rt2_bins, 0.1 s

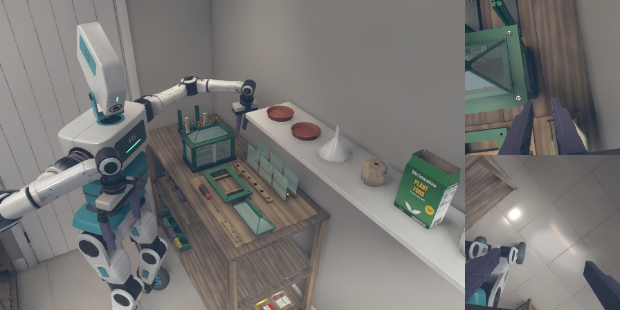R 320 -349 342, 0 0 -100, 0 -100 0, 128. L 398 604 199, -19 14 -97, 68 73 -2, 28. Base. Camera 888 -999 1159, -26 79 -56, 95 32 0

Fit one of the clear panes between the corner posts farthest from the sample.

0 128 128 128 128 128 128 0 145 115 123 121 120 128 200 128 128 128
